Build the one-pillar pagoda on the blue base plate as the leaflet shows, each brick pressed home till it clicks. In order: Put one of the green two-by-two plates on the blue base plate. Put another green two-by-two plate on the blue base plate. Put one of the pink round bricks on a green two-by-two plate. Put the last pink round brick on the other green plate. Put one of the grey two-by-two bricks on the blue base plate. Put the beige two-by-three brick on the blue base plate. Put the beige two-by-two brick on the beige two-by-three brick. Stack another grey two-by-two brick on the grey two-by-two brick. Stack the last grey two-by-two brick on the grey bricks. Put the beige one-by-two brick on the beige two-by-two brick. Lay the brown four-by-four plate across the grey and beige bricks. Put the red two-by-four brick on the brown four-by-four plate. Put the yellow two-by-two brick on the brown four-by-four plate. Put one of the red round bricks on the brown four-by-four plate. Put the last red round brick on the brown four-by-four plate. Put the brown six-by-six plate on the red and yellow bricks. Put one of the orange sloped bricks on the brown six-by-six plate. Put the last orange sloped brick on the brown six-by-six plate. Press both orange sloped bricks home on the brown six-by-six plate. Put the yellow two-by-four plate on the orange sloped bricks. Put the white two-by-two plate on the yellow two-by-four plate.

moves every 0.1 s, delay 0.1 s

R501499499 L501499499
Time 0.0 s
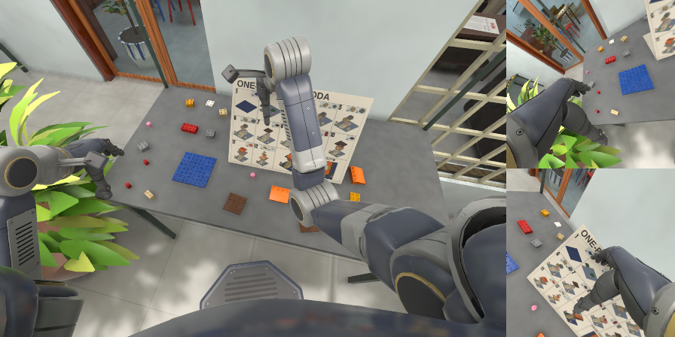C559 R510609364500600500489500599096t515488623i521606624m504606625r487607622l472604602e538616293 L417614313500600500511500401096t515512623i521394624m504394625r487393622l472396602e402616233

R501496499
R501490499
R503482509500504500500
R505473524500509500500
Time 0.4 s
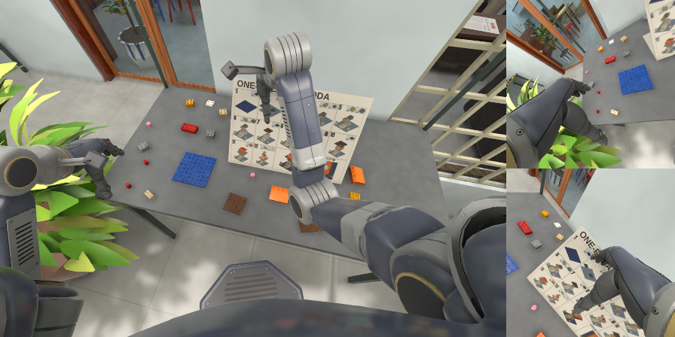C559 R510606364500600500489500599096t515488623i521606624m504606625r487607622l472604602e537615294 L417614313500600500511500401096t515512623i521394624m504394625r487393622l472396602e402616233

R510467539500515500500
R514464551500521500500
R520470552501524500500
R527480547501525500500
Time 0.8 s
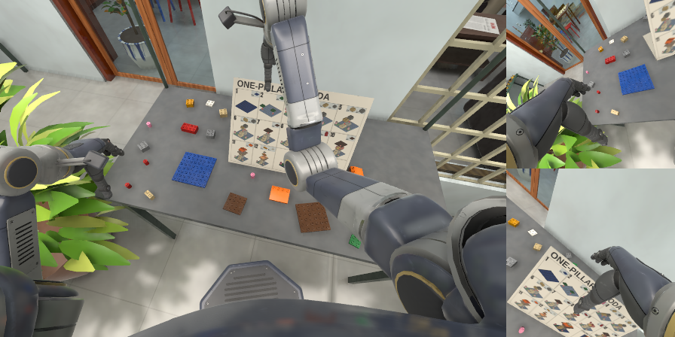C559 R515592383500600499515501599096t515488623i521606624m504606625r487607622l472604602e534600307 L417614313500600500511500401096t515512623i521394624m504394625r487393622l472396602e402616233

R536489539501525500500
R544495530501525500500
R551499521501525500500
R558500514501525500500
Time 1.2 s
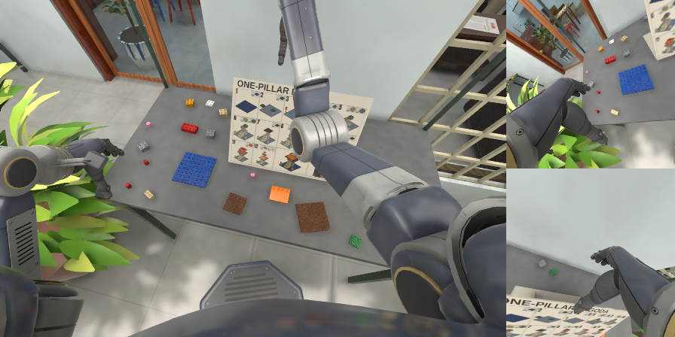C559 R534588400500600499554501584096t515488623i521606624m504606625r487607622l472604602e537583317 L418614313500600500511500401096t515512623i521394624m504394625r487393622l472396602e402616233

R555500508501522500500
R545500503501517500500
R529500500501511499500
R512500499
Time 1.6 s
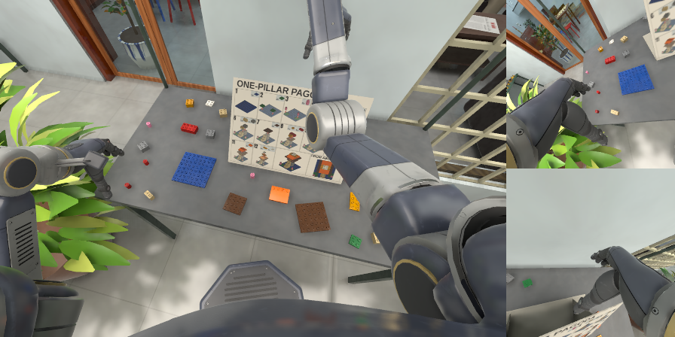C559 R553589402499600500574500567096t515488623i521606624m504606625r487607622l472604602e543580319 L417614313500600500511500401096t515512623i521394624m504394625r487393622l472396602e402616233

hold
hold
hold
hold
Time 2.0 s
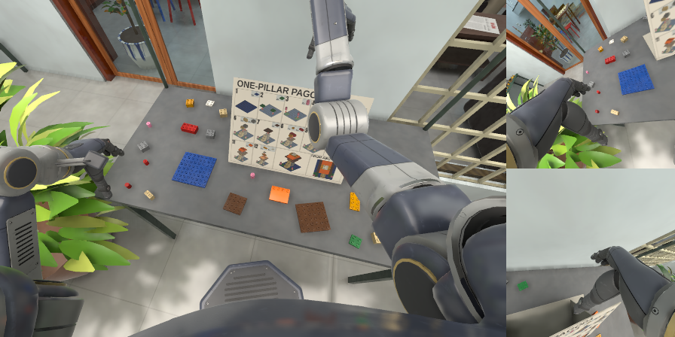C559 R554589402500600500575500566096t515488623i521606624m504606625r487607622l472604602e544581319 L417614313500600500511500401096t515512623i521394624m504394625r487393622l472396602e402616233

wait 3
R501499498
hold
R502499498
R501499498
hold
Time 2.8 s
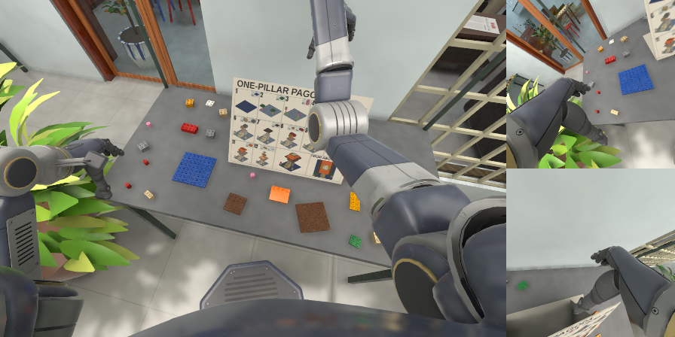C559 R554588402500600500575500566096t515488623i521606624m504606625r487607622l472604602e544581319 L417614313500600500511500401096t515512623i521394624m504394625r487393622l472396602e402616233

hold
B501502497
B504506488
B508511476
B512517464
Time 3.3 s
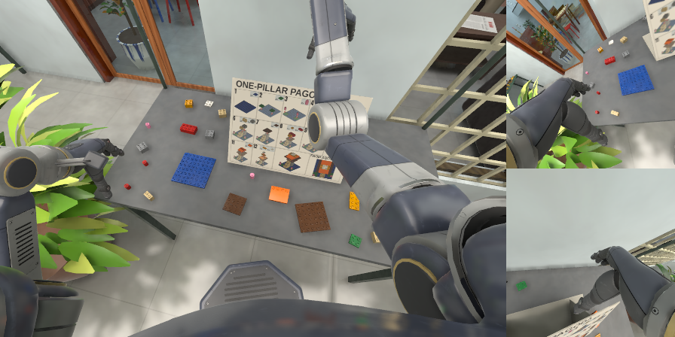C559 R553588402500600500575500567096t515488623i521606624m504606625r487607622l472604602e543581320 L417614313500600500511500401096t515512623i521394624m504394625r487393622l472396602e401616233

B515522454
B519527445
B522530437
B524532430
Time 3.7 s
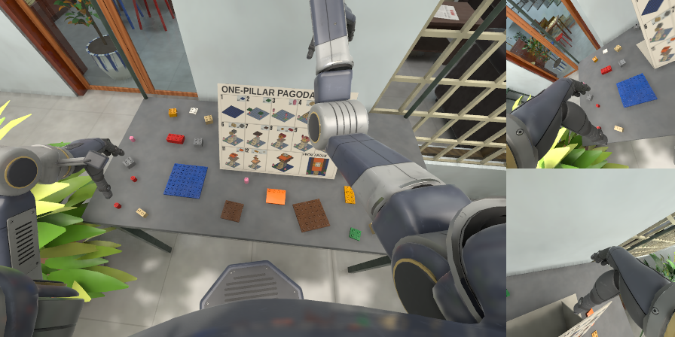C559 R553588402500600500575500566096t515488623i521606624m504606625r487607622l472604602e543581320 L417614313500600500511500401096t515512623i521394624m504394625r487393622l472396602e402616233

B525534426
B526535424
B526535423
B526535424
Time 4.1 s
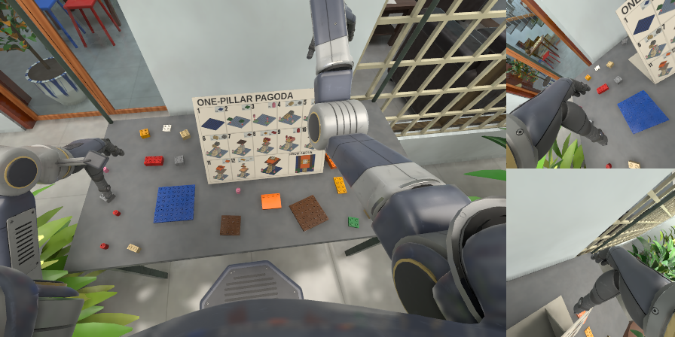C559 R554588402500600500575500566096t515488623i521606624m504606625r487607622l472604602e544581320 L417614313500600500511500401096t515512623i521394624m504394625r487393622l472396602e402616233

B525534428
B523531433
B520528440
B517524448
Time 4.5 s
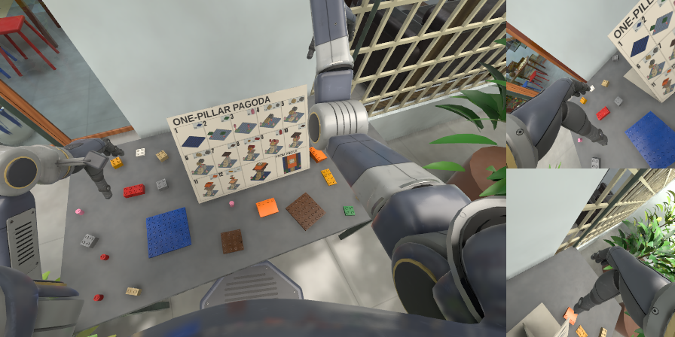C559 R554588402500600500575500567096t515488623i521606624m504606625r487607622l472604602e544581319 L418614313500600500511500401096t515512623i521394624m504394625r487393622l472396602e402616233

B514520458
B510515469
B506509481
B503503492
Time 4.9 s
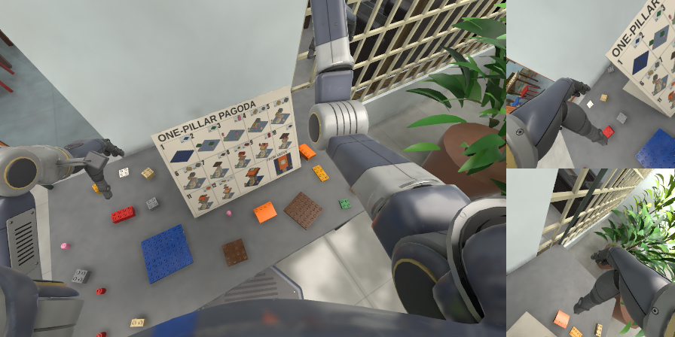C559 R554588402500600500575500566096t515488623i521606624m504606625r487607622l472604602e544581319 L418614312500600500511499401096t515512623i521394624m504394625r487393622l472396602e402616233

hold
hold
hold
hold
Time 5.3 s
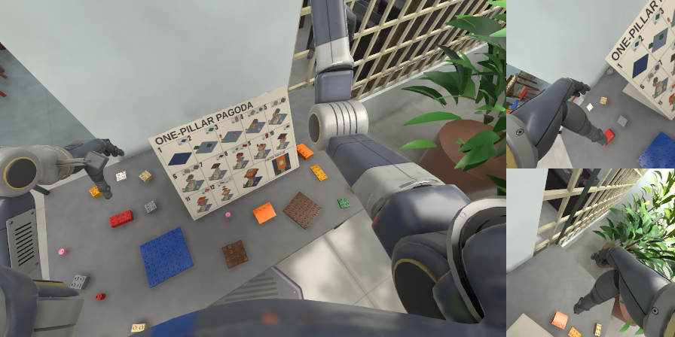C559 R554588402500600500575500566096t515488623i521606624m504606625r487607622l472604602e543581319 L417614312500600500511500401096t515512623i521394624m504394625r487393622l472396602e402616233

hold
R501502499 L500502499
R501509498e500508500 L501508499e500509501
R501517498e500516500 L501516499e499517501
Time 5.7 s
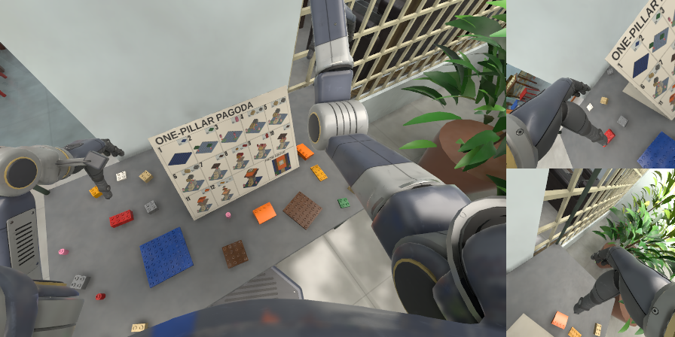C559 R554589402500600500575500567096t515488623i521606624m504606625r487607622l472604602e544581319 L417614313500600500511500401096t515512623i521394624m504394625r487393622l472396602e402616233

R501522499e500520500 L501522499e500521501
R501521500e500520500 L501521499e500521500
R501516499e500517501 L501517499e497518503
R501508498e500509501 L501508499e496510504
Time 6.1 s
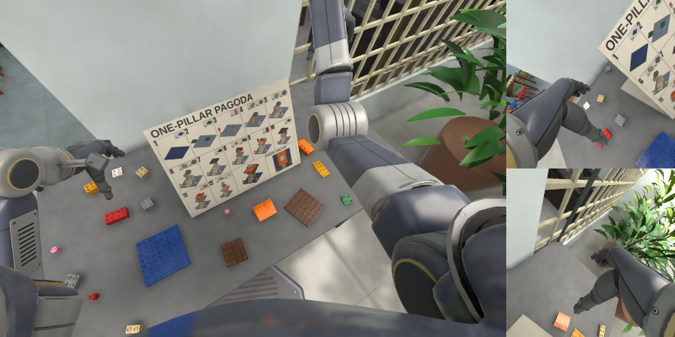C559 R554590402500600500575500566096t515488623i521606624m504606625r487607622l472604602e544582319 L417615313500600500511500401096t515512623i521394624m504394625r487393622l472396602e403616232

hold
hold
hold
hold
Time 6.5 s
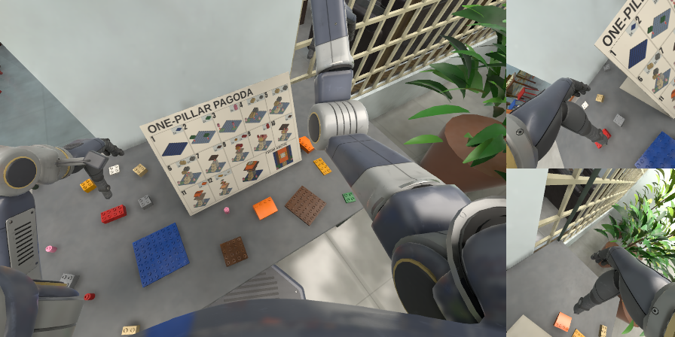C559 R554588402500600500575500566096t515488623i521606624m504606625r487607622l472604602e544581319 L418614313500600500511500401096t515512623i521394624m504394625r487393622l472396602e402616233

hold
L500500499m500503500
Li498500500m500520498r500513502l500503502
Li496500500m500547483r500540494l502524507
Li495500500m502555459r502561468l506556494
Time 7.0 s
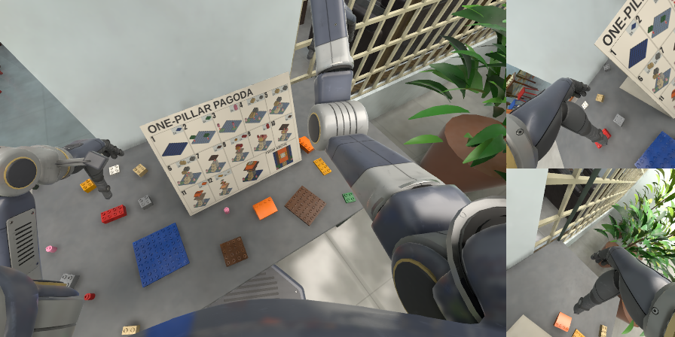C559 R554589402500600500575500566096t515488623i521606624m504606625r487607622l472604602e544581319 L417614313500600500511500401096t515512623i520394624m504408624r487402623l472398604e402616233

Lm502538455r503550450l507560465
Li498500500m502514468r502524457l504537454
Lr501505479l501508468
Ll500499486
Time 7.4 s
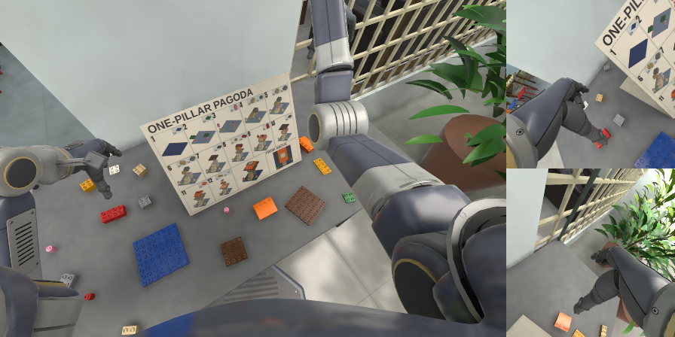C559 R554589402500600500575500566096t515488623i521606624m504606625r487607622l472604602e544581319 L417614313500600500511500401072t515512623i516395624m506456576r490461573l478463568e402616233

Lt500499500i500502500r500499495l501499494
L502500509500503500500t500490501i500510501r500499495
L504500524500508500500t500487501i500513501
L507499541500514500500t500486499i500515494
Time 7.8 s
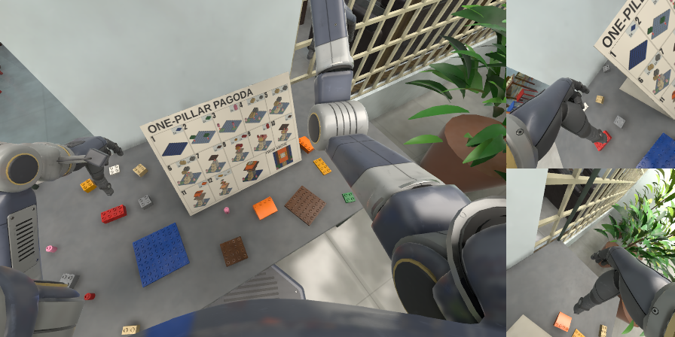C559 R554588402500600500575500566096t515488623i521606624m504606625r487607622l472604602e544581319 L418614316500600500508500400062t515506624i515402625m506456575r490460567l479461560e401615234

L511499553500518500500t500488493i500514487
L516499559501520500500t500487486i500513484e485476547
L521499561501521500500t501489485i501510489e491475550
L525500561501521500500t501489489i501510495e499475552
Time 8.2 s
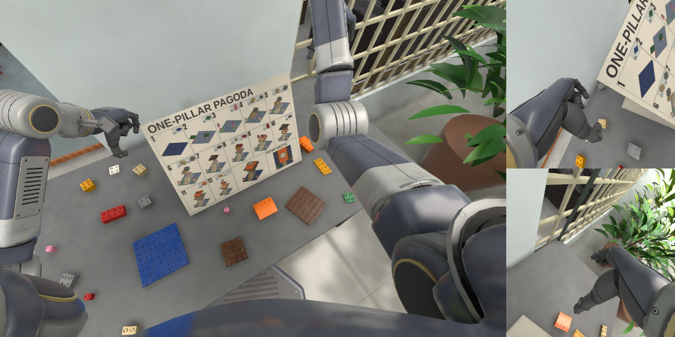C559 R554589402500600500575500566096t515488623i521606624m504606625r487607622l472604602e544581319 L423614339500600499481499402034t516488614i516422610m506456575r490460566l479461559e394606251

L530502560501520500500t501488495i501509499e507476553
L534507559502520500500t501493498i501505500e515479552
L537513558502521500500t500497499i500505500
L535522549501518500500i500503500
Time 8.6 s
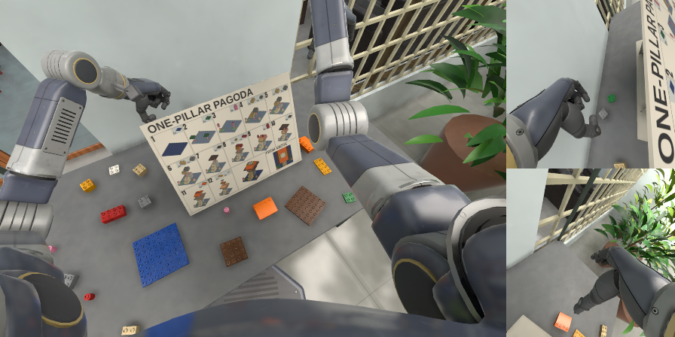C559 R554588402500600500575500566096t515488623i521606624m504606625r487607622l472604602e544581319 L436616365500600499452499413018t517476607i517431608m506456575r490460566l479461559e397596274

L530531537501514500500
L519538522502508500500t500497500i500501500
L508542507t501496500
L501544499t500499500i500503499
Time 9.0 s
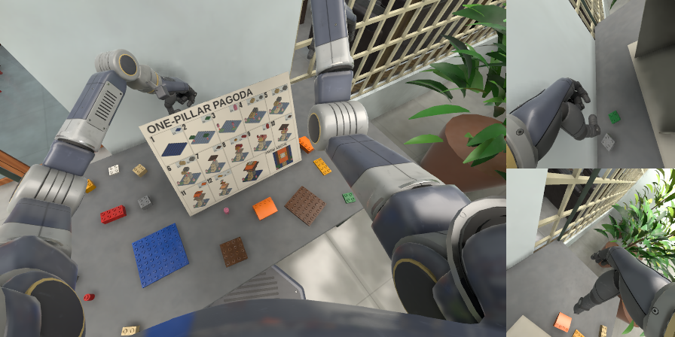C559 R554588401500600500575500566096t515488623i521606624m504606625r487607622l472604602e543581319 L447630379500600499437499422015t517475606i517434608m506456575r490460566l479461559e408593288

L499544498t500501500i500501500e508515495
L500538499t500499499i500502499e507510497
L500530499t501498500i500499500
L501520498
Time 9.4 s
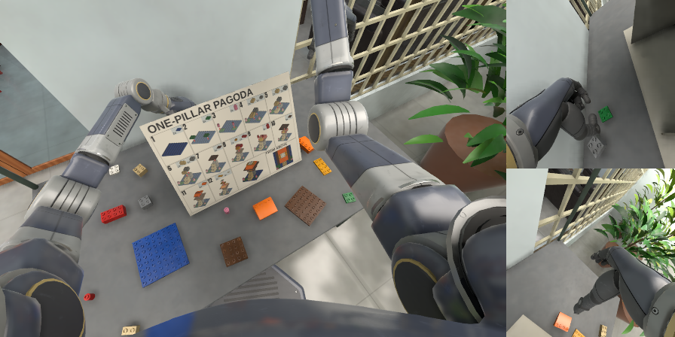C559 R554588401500600500575500566096t515488623i521606624m504606625r487607622l472604602e544581319 L447648380500600500437500422013t517474606i518435607m506456575r490460566l479461559e411600285

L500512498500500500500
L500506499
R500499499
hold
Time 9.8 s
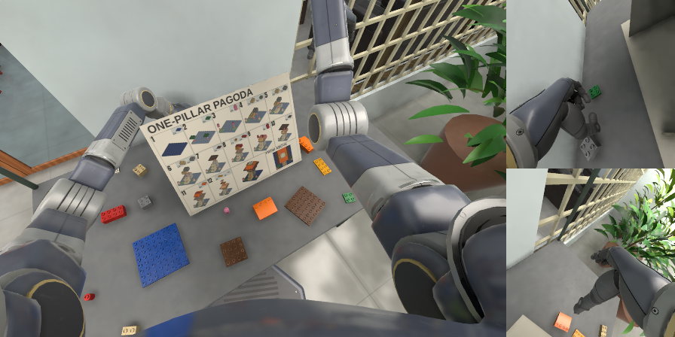C559 R554588401500600500575500566096t515488623i521606624m504606625r487607622l472604602e544581319 L447653379500600500437500422012t518472606i518434608m506456575r490460566l479461559e413602285

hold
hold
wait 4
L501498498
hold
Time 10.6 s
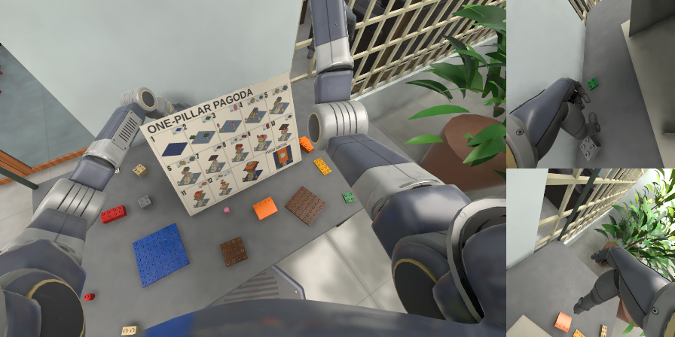C559 R554588402500600500575500566096t515488623i521606624m504606625r487607622l472604602e544581319 L447653379500600500437500422012t518472606i518434608m506456575r490460566l479461559e413602285

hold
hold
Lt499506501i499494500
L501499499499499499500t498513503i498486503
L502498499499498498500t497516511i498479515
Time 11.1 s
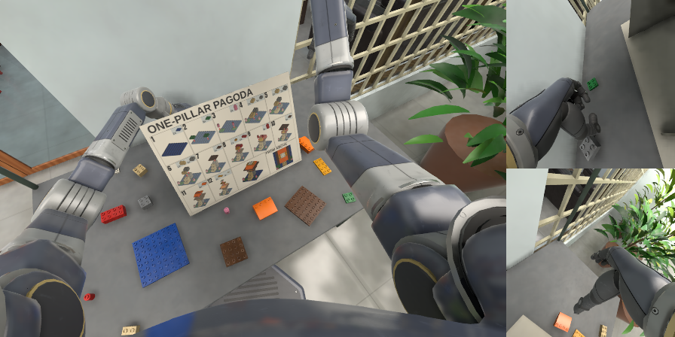C559 R554588402500600500575500566096t515488623i521606624m504606625r487607622l472604602e544581319 L447653379501600499438500422022t517478608i517428609m506456575r490460566l479461559e413602285

L503498500498497497500t498520516i498477517
L504498500498497497500t500524513i500476510
L504497501498496496500t503520506
L505497501497495495500t500513500i501493499
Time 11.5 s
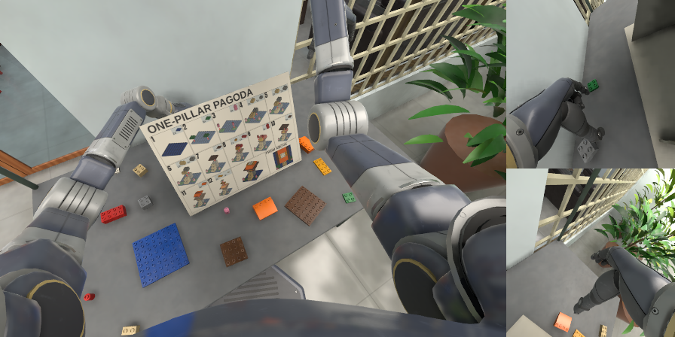C559 R554588402500600500575500566096t515488623i521606624m504606625r487607622l472604602e544581319 L448653379505600497441500419061t516503624i515399625m506456575r490460566l479461559e413602285

L505498500496495495500
L505498500497495495500
L505498501497494494500
L506499501497494494500
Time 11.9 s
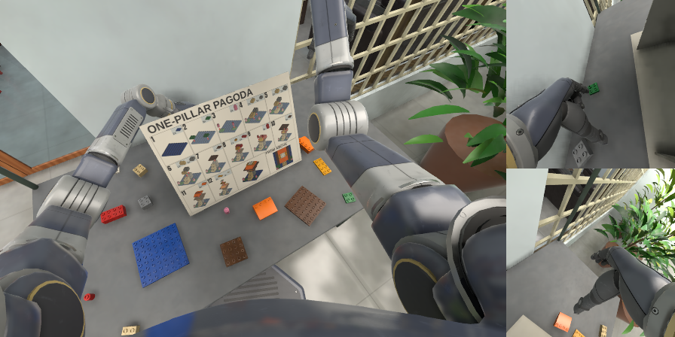C559 R554588402500600500575500566096t515488623i521606624m504606625r487607622l472604602e544581319 L451652380513599492447500415070t515511623i515397625m506456575r490460566l479461559e415601286

L506500501497494494500
L505501500497494494500
L505502500497495494500
L505502500497495494500
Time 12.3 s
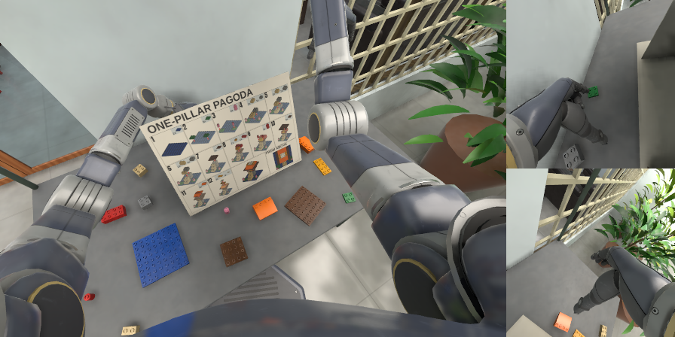C559 R554588402500600500575500566096t515488623i521606624m504606625r487607622l472604602e543581319 L453652381523597489455500411070t515511623i515397625m506456575r490460566l479461559e416602287

L505502500497495494500
L504502500498495495500
L504501500499495496500
L504501500499496496500
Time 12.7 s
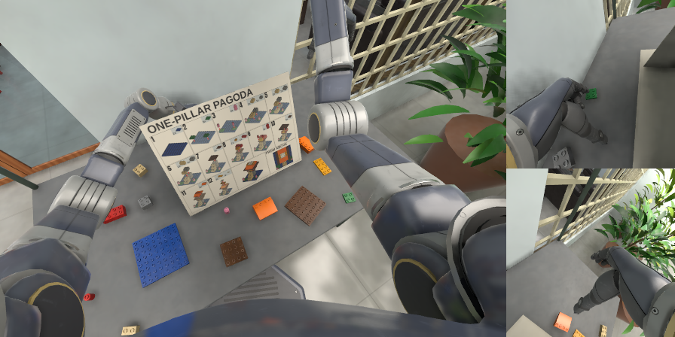C559 R554588402500600500575500566096t515488623i521606624m504606625r487607622l472604602e543581319 L456654381532594487462500407070t515511623i515397625m506456575r490460566l479461559e418603287

L503501500499497496500
L502501499
L501501499499499499500
hold
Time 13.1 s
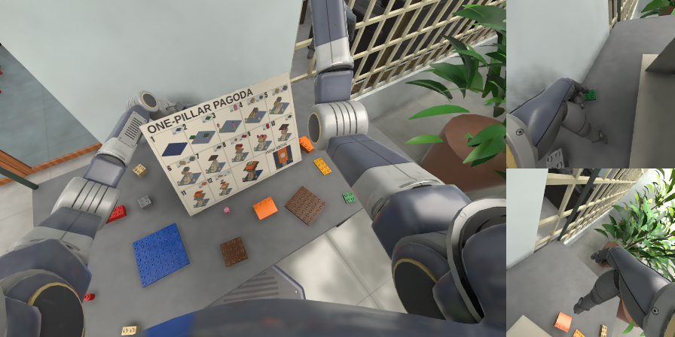C559 R554588402500600500575500566096t515488623i521606624m504606625r487607622l472604602e544581319 L457654381536592487466501406070t515511623i515397625m506456575r490460566l479461559e419604287

hold
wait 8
L503503498
L504507498
L503508498
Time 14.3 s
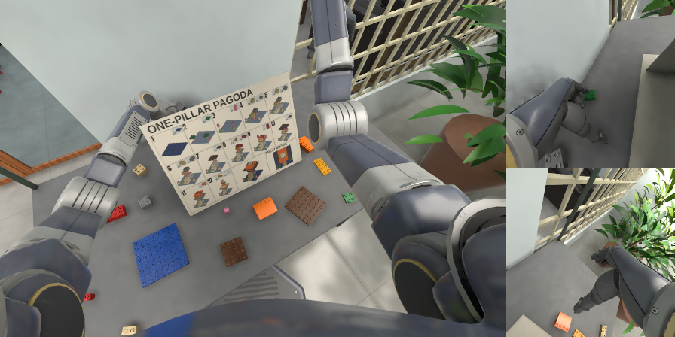C559 R554588402500600500575500566096t515488623i521606624m504606625r487607622l472604602e544581319 L457655382537592487466500406070t515511623i515397625m506456575r490460566l479461559e419604287

L501506498
L500503498
L500504498500500500500i499498499
L499503498500501501500i499498499
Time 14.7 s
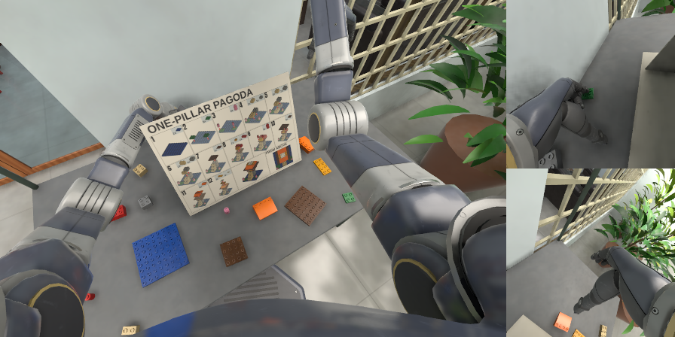C559 R554588402500600500575500566096t515488623i521606624m504606625r487607622l472604602e543581319 L458657382537592487466501406070t515511623i516397625m506456575r490460566l479461559e420605287

L497503496500502503500
L493502494501504505500i499497499
L490502491501506507500i498498499
L487501488502507508500
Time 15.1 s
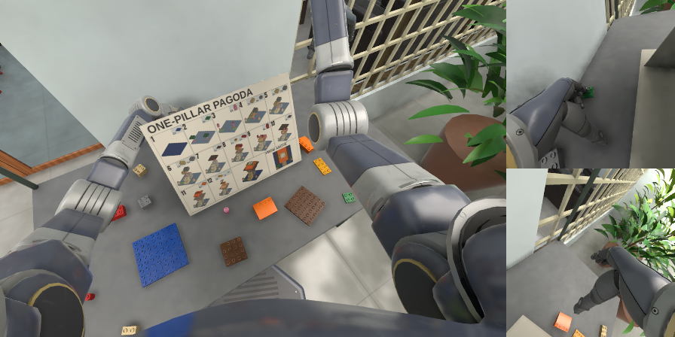C559 R554589402500600500575500566096t515488623i521606624m504606625r487607622l472604602e543581319 L456658380532594488462502408072t515511623i516394624m506456575r490460566l479461559e418605286

L485499487503507508500e488500493
L484499485503507508500i499500500e487500491
L484500485503507507500i499500500
L485500485502506505500
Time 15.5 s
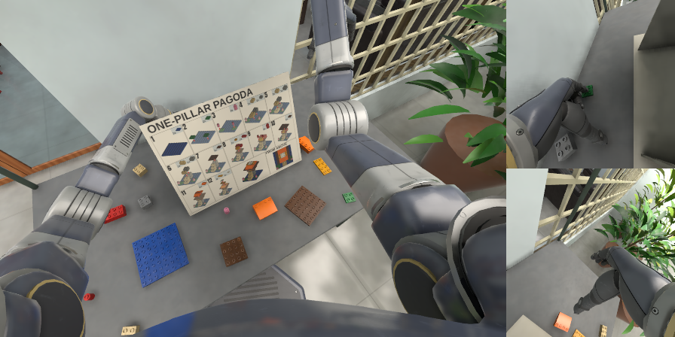C559 R554588402500600500575500567096t515488623i521606624m504606625r487607622l472604602e543581319 L450658376521597490453501412071t515511623i515395624m506456575r490460566l479461559e414606282

L485500485502505504500i500501500
L486500486502503503500
L488500487501502502500i501502501
L491499490500501502500
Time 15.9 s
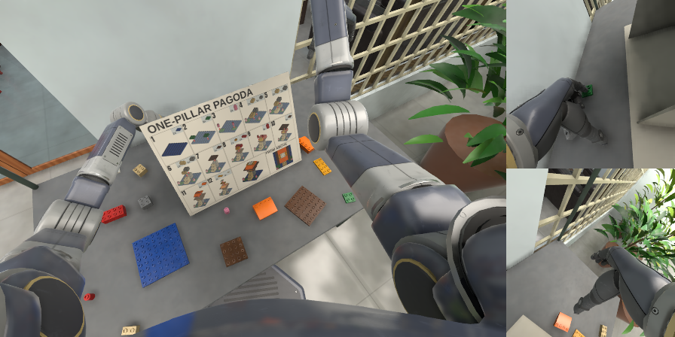C559 R554588402500600500575500566096t515488623i521606624m504606625r487607622l472604602e544581319 L442658369514599493447502415072t515511623i514394623m506456575r490460566l479461559e410609275

L494499493
L496500495i500503501
L498500497
L499497498i500503501
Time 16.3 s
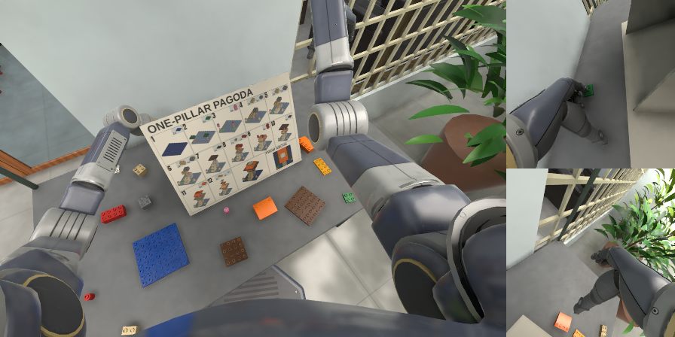C559 R554588402500600500575500566096t515488623i521606624m504606625r487607622l472604602e543581319 L440658367513599493446501416072t515511623i515394624m506456575r490460566l479461559e409609273

L500495499
L500491499
L501487499
L501487499i500499500
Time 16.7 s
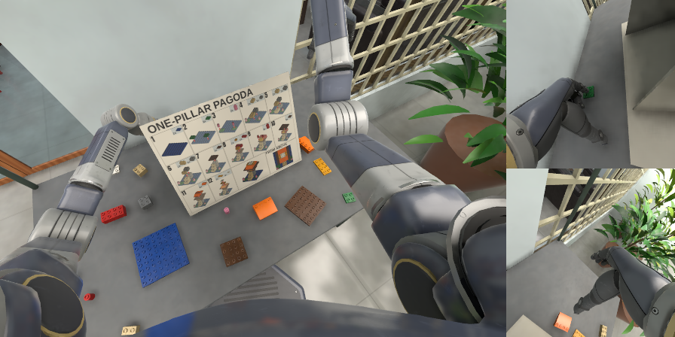C559 R554588402500600500575500566096t515488623i521606624m504606625r487607622l472604602e544581319 L440656367513599492446501416070t515511623i515397625m506456575r490460566l479461559e409609273

L500490499
L500494499
Li500499500
hold
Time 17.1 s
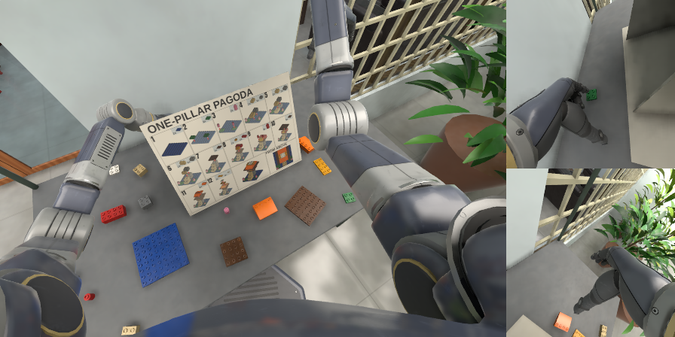C559 R554588402500600500575500566096t515488623i521606624m504606625r487607622l472604602e544581319 L439652367513599493446501416070t515511623i515397625m506456575r490460566l479461559e408608273

hold
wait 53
L505499506501505502500t500489501i500510501
L510499513503510504500t500485500i500516499
L515499520505515505500t500485497i500514496
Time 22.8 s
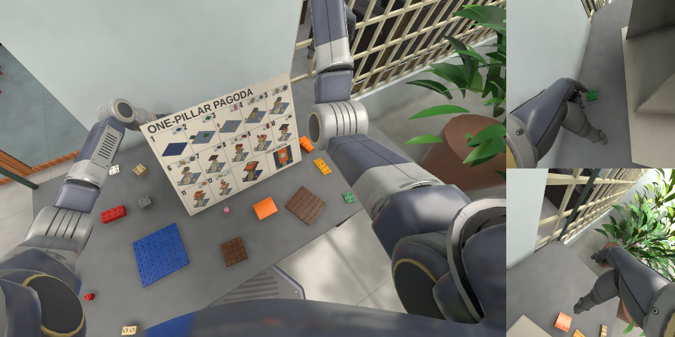C559 R554588402500600500575500566096t515488623i521606624m504606625r487607622l472604602e544581319 L440652368512599493444500417067t515509624i515398625m506456575r490460566l479461559e408607275

L517500523505518506500t500489491i500513486
L515501520505516506500t500487484i501512484
L511501514505512504500t500490486i501510488
L506501507503506502500t501489491i502510495
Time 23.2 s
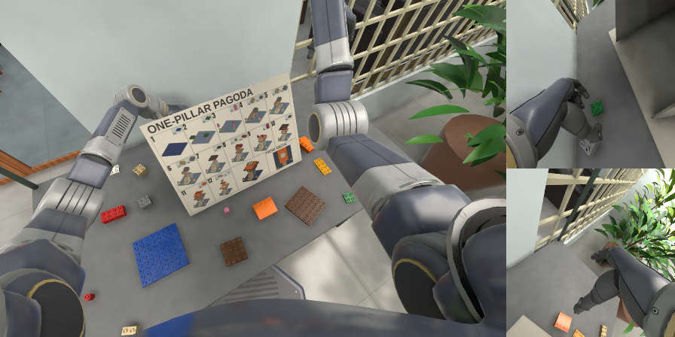C559 R554589402500600500575500566096t515488623i521606624m504606625r487607622l472604602e543581319 L446653378501600498424500435033t516487612i516422610m506456575r490460566l479461559e415600288

Lt501490497
Lt501490499
Li500505501
Lt500503500i500502500m500500499
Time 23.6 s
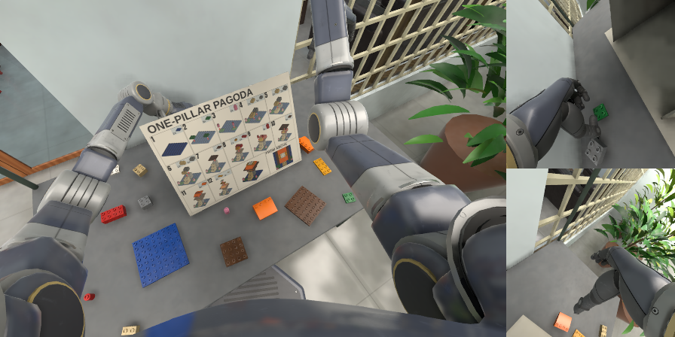C559 R554588402500600500575500566096t515488623i521606624m504606625r487607622l472604602e544581319 L447653379500600500422500437017t517475606i517430607m506456575r490460566l479461559e415599289

Lt500497498i501509497m500500497r500500498l500500498
Lt500499500i500502500m500501500r500499500l500500501
Lm500500501r500500501l500500501
Lt500496499i500503499m500500501r500499500l500500501
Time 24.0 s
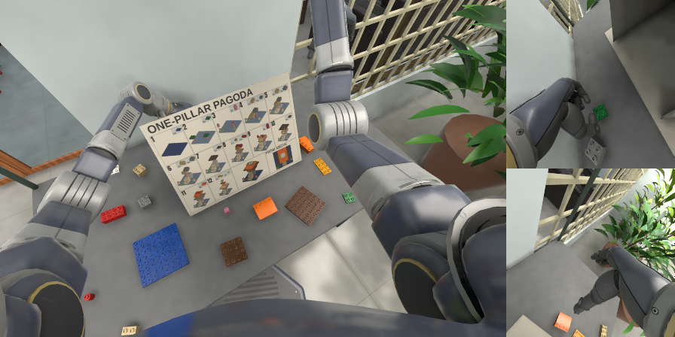C559 R554588402500600500575500566096t515488623i521606624m504606625r487607622l472604602e543581319 L447653379500600500422500437012t517473606i518437606m506456573r490460565l479461558e415600288

Lt501499500i500499500m500500501r500501500
L501500499r500501500
L500508499t500502501r500500501
L500516498
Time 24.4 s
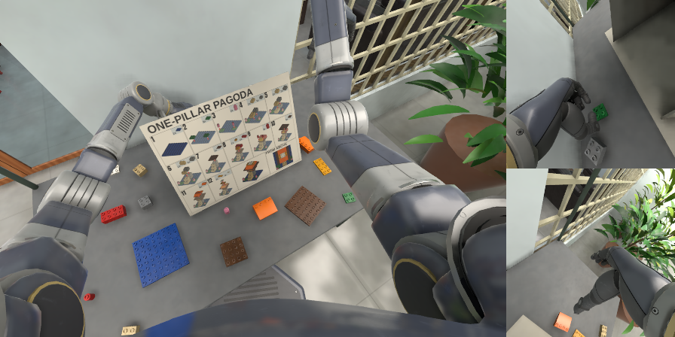C559 R554588402500600500575500566096t515488623i521606624m504606625r487607622l472604602e544581319 L447653379500600500422500437010t518471606i518435607m506457574r490460566l479461560e415600289

L501518498
L501514499
L500509499r500500499
L500506499
